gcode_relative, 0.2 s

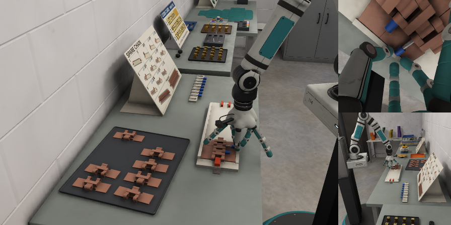R 429 3 31, 0 0 -100, -45 -89 0, 19, tips 0 -17 147, 107 -35 134, 10 15 146, -11 14 146, -106 -34 135. Base. Camera 764 912 703, -9 -86 -50, -99 11 -2

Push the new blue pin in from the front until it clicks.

G91 G1 X-5.5 Y-8.3 Z0.1 A-0.1 B-0.1 C5.1 S19.5
M100 (index) 2.3 -0.1 -2.3
M100 (little) -2.9 -1.4 -3.2
